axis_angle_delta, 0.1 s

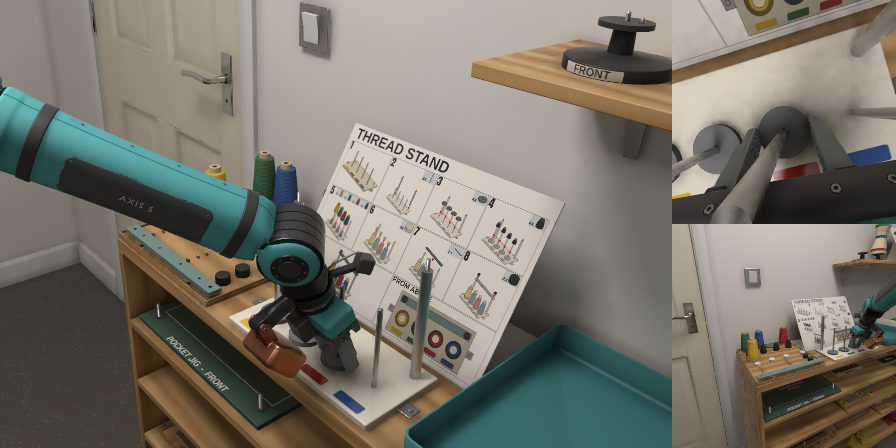R 472 -455 30, 35 -14 -93, -34 -94 1, 52. Camera -222 -841 648, 77 44 -46, 52 -86 4

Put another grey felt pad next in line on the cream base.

position: 0.0 0.0 -0.1; gripper: 4.7
